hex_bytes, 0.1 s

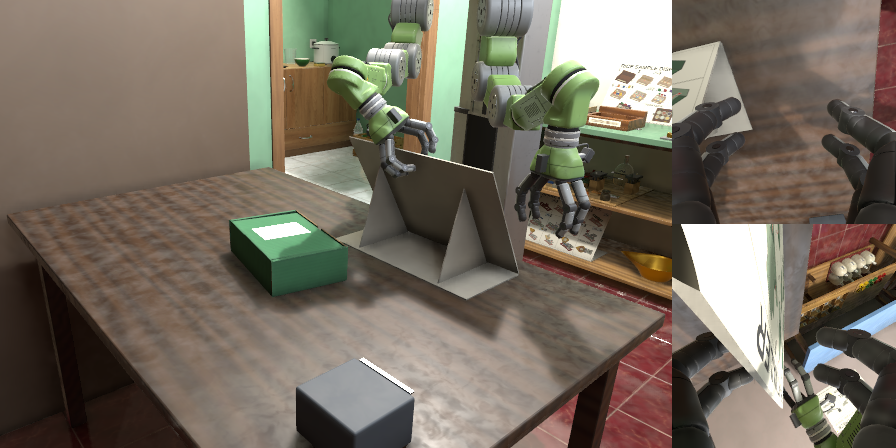R 195 307 1212, 67 72 -19, 67 -47 57, 52, tips 18 -34 134, 18 34 134, -18 34 134, -18 -35 134. L 414 363 1000, 0 100 0, 46 0 -89, 76, tips 19 46 146, 18 -46 146, -18 -46 146, -18 46 147. Base. Camera 544, 1 35 94, 100 -2 0

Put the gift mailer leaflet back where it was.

7DC7FD7C7800800800953800800800800800800800800800800800800800800800800800800665800800800800800800800800800800800800800800800
